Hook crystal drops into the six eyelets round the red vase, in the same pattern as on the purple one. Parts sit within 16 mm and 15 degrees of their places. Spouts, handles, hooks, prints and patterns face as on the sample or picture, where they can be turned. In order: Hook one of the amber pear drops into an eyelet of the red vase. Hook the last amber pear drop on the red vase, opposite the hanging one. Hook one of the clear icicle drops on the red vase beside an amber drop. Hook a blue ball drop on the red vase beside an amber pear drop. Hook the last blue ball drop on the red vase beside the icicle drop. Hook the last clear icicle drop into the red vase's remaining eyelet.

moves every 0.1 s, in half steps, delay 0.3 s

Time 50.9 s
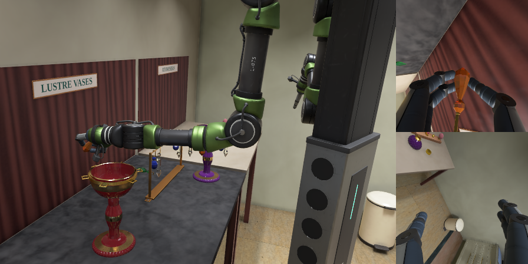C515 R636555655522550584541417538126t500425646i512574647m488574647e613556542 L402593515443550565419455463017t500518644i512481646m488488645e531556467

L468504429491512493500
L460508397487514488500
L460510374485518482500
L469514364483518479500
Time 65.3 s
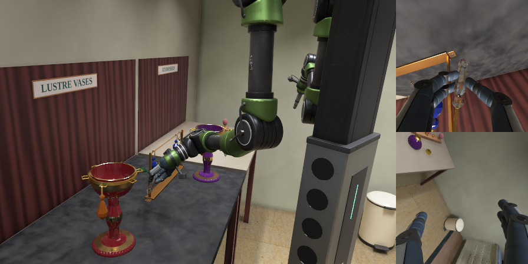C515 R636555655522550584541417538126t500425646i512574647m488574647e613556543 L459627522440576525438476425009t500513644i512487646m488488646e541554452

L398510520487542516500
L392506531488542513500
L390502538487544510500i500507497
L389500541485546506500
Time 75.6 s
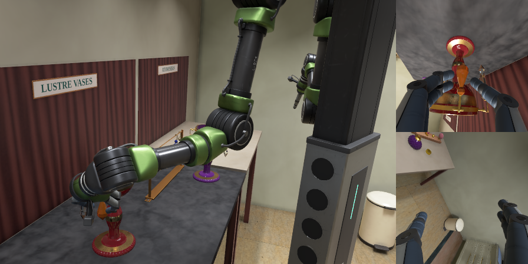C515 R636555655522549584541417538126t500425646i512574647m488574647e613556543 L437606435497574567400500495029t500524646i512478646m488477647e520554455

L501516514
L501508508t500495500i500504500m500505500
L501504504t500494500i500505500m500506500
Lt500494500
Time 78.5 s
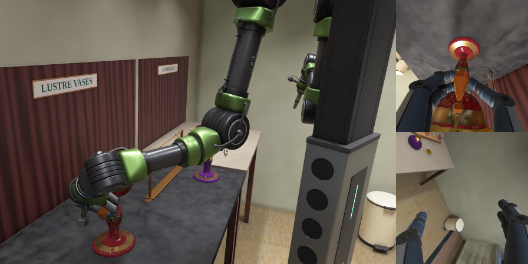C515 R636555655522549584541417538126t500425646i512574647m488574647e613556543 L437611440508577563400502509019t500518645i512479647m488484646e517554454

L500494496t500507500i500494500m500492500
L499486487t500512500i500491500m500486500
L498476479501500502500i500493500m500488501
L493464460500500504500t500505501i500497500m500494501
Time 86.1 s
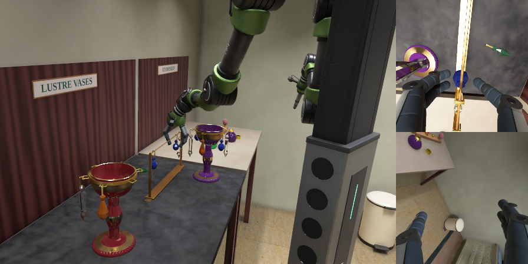C515 R636555656522550584541417538126t500425646i512574647m488574647e613556542 L477617605500600500405500530038t500528646i512473647m488473647e517537520

Lt500495499i500504500m500505500
Lt500496500i500503500m500503500
Lt500498499
Lt500495498i500503499m500504498
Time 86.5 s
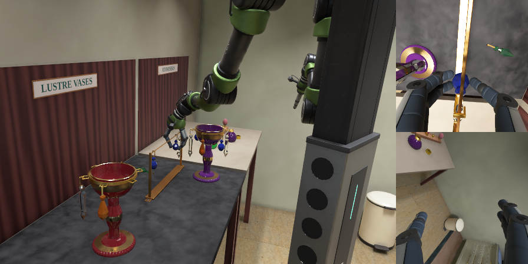C515 R636555655522550584541417538126t500425646i512574647m488574647e613556542 L477619605500600500405500530026t500522646i512478647m488478647e517537520

Lt500492497i500506498m500507498
L499498496t500491497i500507498
L495496487m500507498
L492494475
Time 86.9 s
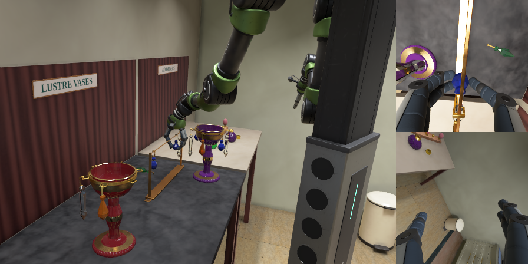C515 R636555655522550584541417538126t500425646i512574647m488574647e613556542 L477619605500600500405500530024t500520645i512479647m488480647e517537520

L488494459
L485496450
L481498439
L478498433
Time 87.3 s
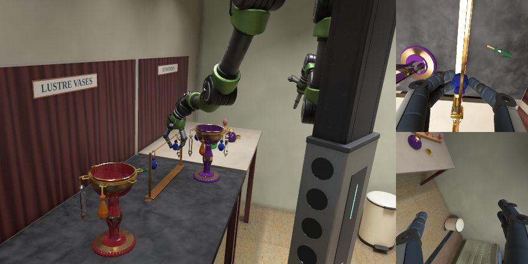C515 R636555656522550584541417538126t500425646i512574647m488574647e613556542 L476618603500600500405500530023t500519645i512480646m488480647e517540517

L479498431
L480498433
L481500434
L482500438
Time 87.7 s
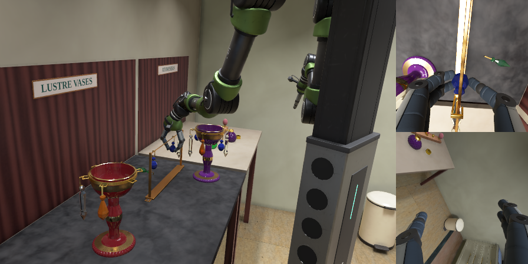C515 R636555655522550584541417538126t500425646i512574647m488574647e613556542 L473618593500600500405500530023t500519645i512480646m488480647e518546506

L483500446
L488500458
L492500473
hold
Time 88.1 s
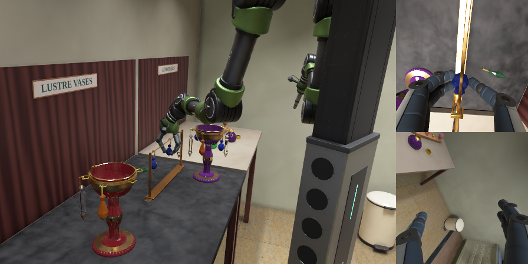C515 R636555655522550584541417538126t500425646i512574647m488574647e613556542 L470618583500600500405500530023t500519645i512480646m488480647e520550497

hold
hold
hold
hold
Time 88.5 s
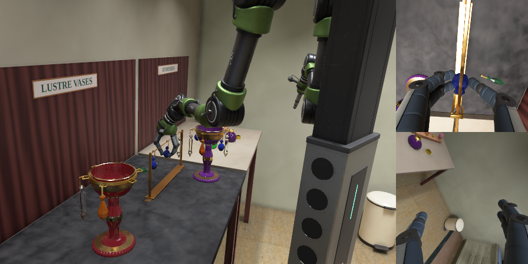C515 R636555655522550584541417538126t500425646i512574647m488574647e613556542 L468618578500600500405500530023t500519645i512480646m488480647e520551495

L501498497
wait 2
Lt500496499i500503499m500504499
Lt500499500i500501500m500501500
Lt500502500i500498500m500498500
Lt500503500i500497500m500497500
Lt500504500i500496500m500496500
Lt500508500i500493500m500493500
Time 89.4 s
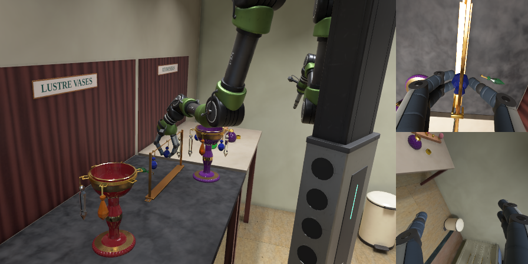C515 R636555655522550584541417538126t500425646i512574647m488574647e613556542 L468618578500600500405500530025t500521645i512479647m488479647e520551495

L501498497
Li500496500
hold
Lt500501500
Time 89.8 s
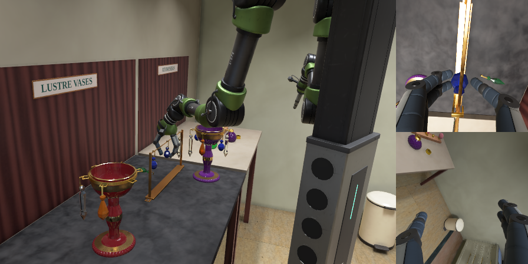C515 R636555655522550584541417538126t500425646i512574647m488574647e613556542 L468618578500600500405500530038t500527645i512473647m488473647e520551495

L501496497
L501490497
L501476497
L499458498
L499440498
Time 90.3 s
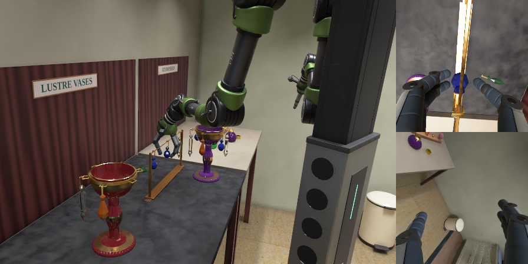C515 R636555655522550584541417538126t500425646i512574647m488574647e613556542 L469618578500600500405500530041t500530645i512471647m488471647e520551495

L499424498
L500414496
L501410497
L503416497500496500500
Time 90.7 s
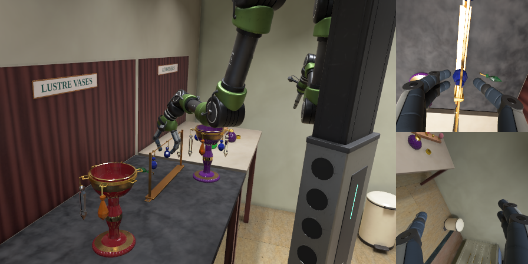C515 R636555655522550584541417538126t500425646i512574647m488574647e613556542 L468611579500600500405500530041t500530645i512471647m488471647e521551494

L505426496502492499500
L506438493504484500500t500499500i500501500m500502500
L510450492506478500500t500495499i500504499m500505499
L512464491507472502500t500499500i500501500m500502500
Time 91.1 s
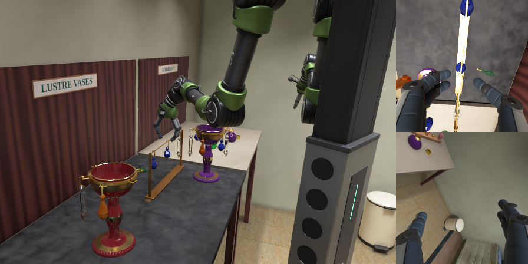C515 R636555655522550584541417538126t500425646i512574647m488574647e613556542 L469598578500600501404500530041t500530645i512471647m488471647e521551494

L514474492509468501500t500496499i500504499m500504499
L516486492510464503500t500499500i500502500m500501500
L518494491511460502500t500498500m500503500
L518504491512458504500t500501500i500499500m500499500
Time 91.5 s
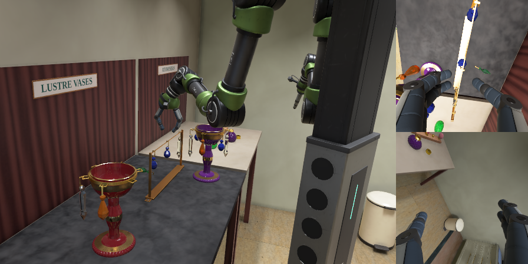C515 R636555655522550584541417538126t500425646i512574647m488574647e613556542 L470588578499600504401499516036t500527645i512473646m488474647e521551494

L518510491512456504500t500498500i500502500m500503500
L519516493513456506500t500500501i500500501m500499500
L519522493513456506500
L519526493515454505500
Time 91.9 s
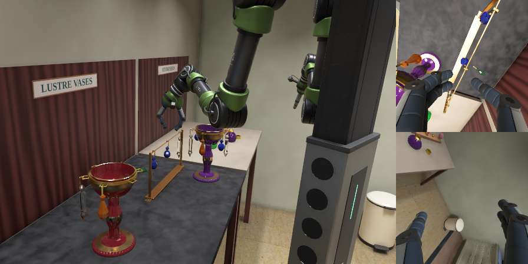C515 R636555655522550584541417538126t500425646i512574647m488574647e613556542 L473587577496599511400497492034t500526645i512475646m488475647e523551493

L516530492516454507500
L516532492516454509500
L512536493514456509500
L512538493514456509500
